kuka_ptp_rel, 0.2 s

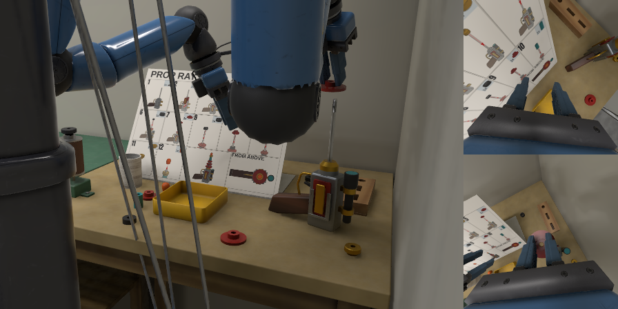R joints -32 -1 133 -10 -99 -163, 447 -32 288, 54 13 -83, 19 -98 -3, 20. L joints 4 -19 130 13 -90 148, 387 186 173, 35 -20 -91, -50 -86 0, 48. Torso joints 841. Base. Camera -232 -508 356, 64 72 -27, 75 -66 2

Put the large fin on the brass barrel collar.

R: PTP_REL {A1 0.77, A2 -1.82, A3 7.24, A4 -0.07, A5 -6.96, A6 -1.11}
R: GRIP(0.1)
L: PTP_REL {A1 -0.04, A2 -0.04, A3 0.06, A4 -0.02, A5 0.00, A6 0.03}
